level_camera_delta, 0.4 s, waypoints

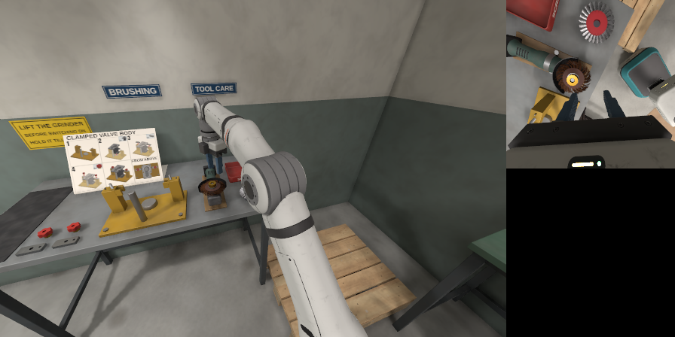R -148 343 569, 0 100 -1, 72 -1 -69, 48. Base. Camera 1367, 0 52 85, 100 0 0

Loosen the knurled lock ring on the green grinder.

R478520544500512500500 B499500500
